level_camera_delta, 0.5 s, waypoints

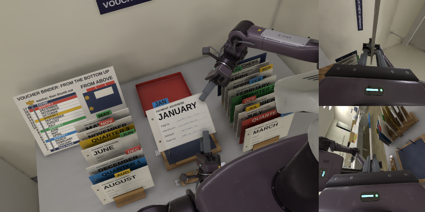R 87 725 535, -62 33 -71, -19 82 54, 4. L 87 795 430, -4 -56 83, 19 -82 -54, 25. Base. Camera 1034, -7 82 57, 100 9 0

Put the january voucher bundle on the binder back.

R500500499501500501515 L500500500500501500475 B500500500
